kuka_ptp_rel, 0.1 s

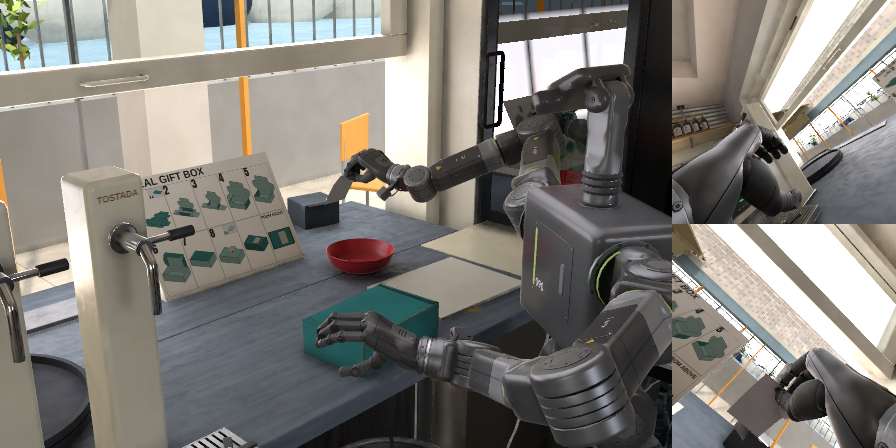R joints 59 122 -82 110 -23 -48 122, 288 -763 215, 47 -72 -51, 39 -35 85, 0, tips 16 44 122, 22 54 125, 1 52 125, -11 45 119, -27 50 110. L joints 93 49 -119 135 -34 -70 114, 463 81 145, 80 -32 -50, -46 19 -87, 53, tips 15 -13 124, 21 -81 125, 4 -81 125, -12 -81 122, -28 -83 109. Torso joints 379. Base. Camera 628 1199 729, -14 -94 -31, -99 16 -2

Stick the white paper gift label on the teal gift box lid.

R: PTP_REL {A1 0.03, A2 0.82, A3 -0.55, A4 3.82, A5 -2.04, A6 -1.51, A7 0.73}
L: GRIP(53.1)
